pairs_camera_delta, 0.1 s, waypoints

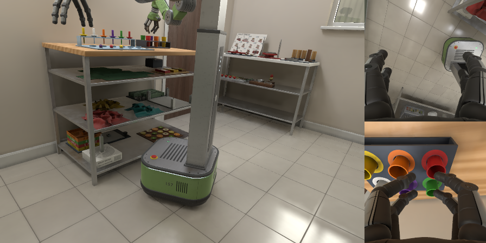R -260 -739 1881, -30 77 56, -74 18 -65, 31, tips 18 -24 146, 18 23 147, -18 23 146, -18 -23 147. L -413 -380 879, -7 94 34, 29 -31 91, 126, tips 18 74 147, 18 -74 147, -18 -74 147, -18 74 147. Base. Camera 962, 7 -94 -34

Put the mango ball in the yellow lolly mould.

R: position x=-28 y=+42 z=-88 rotation rx=-0.4 ry=-0.5 rz=-0.2 grip=+1 thumb thumb_x=+0 thumb_y=+0 thumb_z=+0 index index_x=+0 index_y=+0 index_z=+0 middle middle_x=+0 middle_y=+0 middle_z=+0 ring ring_x=+0 ring_y=+0 ring_z=+0 | L: position x=+0 y=+0 z=+0 rotation rx=+0.1 ry=+0.0 rz=+0.1 | base forward=+0 left=+0 turn_left=+0.0
